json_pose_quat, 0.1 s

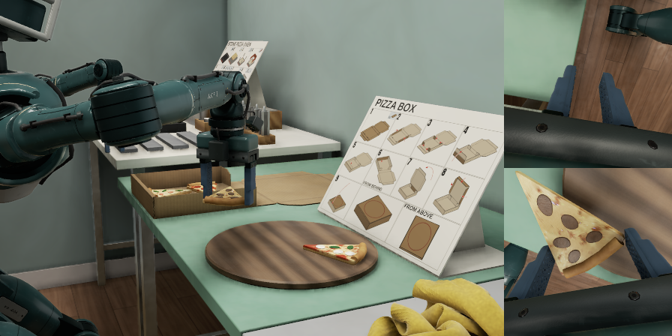R 423 -293 899, 0 -1 -100, 66 -75 1, 80. L 296 257 907, 0 -17 -99, -100 -1 0, 28. Base. Camera 57 -1303 1198, 37 90 -22, 92 -38 0
{"right": {"position": [0.423, -0.293, 0.899], "rotation": [0.004, 0.936, 0.353, -0.001], "gripper": 0.080}, "left": {"position": [0.296, 0.257, 0.907], "rotation": [0.061, 0.709, -0.700, 0.061], "gripper": 0.028}, "base": [0.000, 0.000, 0.000]}

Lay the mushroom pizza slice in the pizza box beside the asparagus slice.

{"right": {"position": [0.419, -0.226, 0.899], "rotation": [0.001, 0.912, 0.409, -0.001], "gripper": 0.078}, "left": {"position": [0.297, 0.257, 0.906], "rotation": [0.063, 0.710, -0.699, 0.060]}}
